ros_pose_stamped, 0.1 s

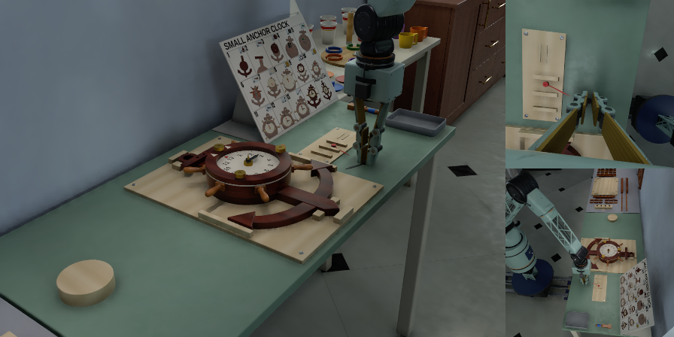R 725 -315 13, 0 0 -100, -100 3 0, 11. Base. Camera 175 898 657, 53 -71 -46, -80 -60 -1
pose: {position: {x: 0.7255, y: -0.3152, z: 0.0129}, orientation: {x: 0.697, y: -0.718, z: 0.000, w: 0.000}}
gripper: {position: 0.0110}
base: {forward: 0.0000, left: 0.0000, turn_left: 0.000}

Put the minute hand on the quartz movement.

pose: {position: {x: 0.7254, y: -0.3152, z: 0.0158}, orientation: {x: 0.697, y: -0.717, z: 0.000, w: 0.000}}
gripper: {position: 0.0001}
base: {forward: -0.0001, left: 0.0000, turn_left: 0.000}
